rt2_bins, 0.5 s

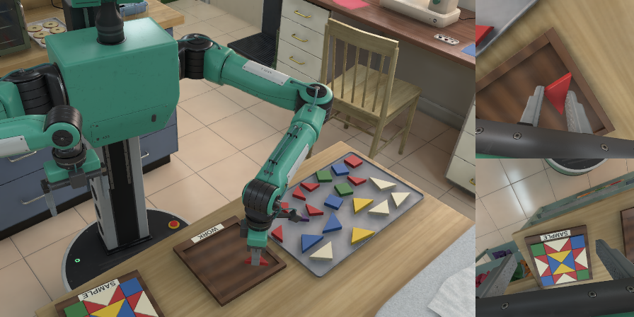R 443 -234 1041, 0 0 -100, 0 100 0, 110. L 629 143 836, 0 0 -100, 81 -59 0, 30. Base. Camera 1350 -375 1853, -67 41 -62, 50 86 4

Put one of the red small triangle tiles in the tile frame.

0 128 128 128 128 128 128 0 129 125 125 128 129 124 199 128 128 128
